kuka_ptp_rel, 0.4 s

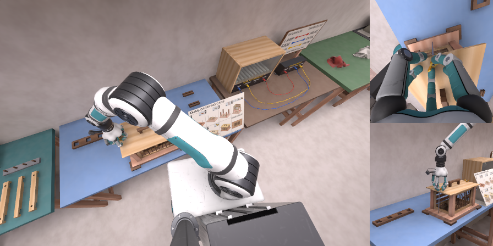R joints -54 49 88 0 43 111, 408 485 226, 0 0 -100, 55 -84 0, 38, tips 0 -28 146, 15 -7 147, 22 30 146, -9 14 147, -27 -9 146. Torso joints 893. Base. Camera 6 175 1004, 49 -10 -87, -19 -98 0

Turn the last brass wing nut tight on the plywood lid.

PTP_REL {A1 0.08, A2 0.53, A3 -1.02, A4 0.02, A5 0.53, A6 43.66}
GRIP(23.6)
